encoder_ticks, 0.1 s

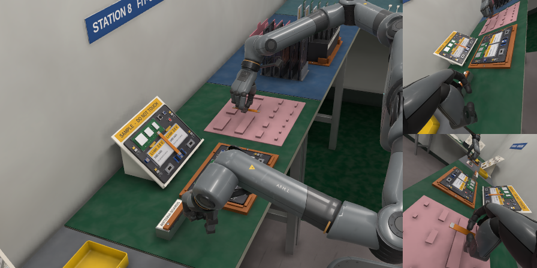R joints 65 74 -71 107 109 -47 -36, 562 -168 60, 0 0 -100, 29 96 0, 0, tips 17 34 108, 25 56 110, 6 45 63, -13 42 57. L joints -2 67 11 106 91 -74 -36, 501 428 77, 0 -1 -100, -70 71 0, 9, tips 17 -28 107, 26 -64 109, 6 -44 74, -13 -40 66. Torso joints 589. Base. Camera 184 1219 869, 31 -79 -53, -94 -34 -5
2789,2884,1241,3263,3291,1509,1636,0,17,34,108,25,56,110,6,45,63,-13,42,57,2023,2810,2174,3255,3087,1210,1641,9,17,-28,107,26,-64,109,6,-44,74,-13,-40,66,589,0,0,2048

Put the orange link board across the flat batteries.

2831,2830,1197,3308,3201,1549,1772,0,19,47,102,24,45,102,6,45,64,-13,41,58,2024,2810,2176,3255,3088,1209,1642,10,17,-28,107,26,-64,109,6,-44,75,-13,-40,66,587,0,0,2048
